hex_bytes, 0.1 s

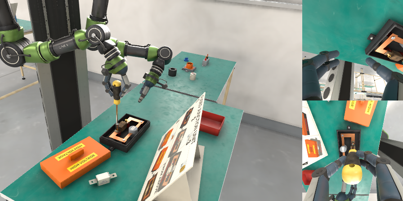R -113 458 862, 0 100 -1, -94 1 35, 22, tips 0 -21 145, 12 16 146, -12 19 145. L -14 583 1063, -40 91 7, -18 0 -98, 60, tips 0 39 137, 12 -38 139, -12 -38 139. Base. Camera 685, 3 49 87, 100 -6 0

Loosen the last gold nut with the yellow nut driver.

8027FF7F38118207EDF1580080080080080080080080080082B8007FB84681B8BBB148007CD800800833800800833800800800800
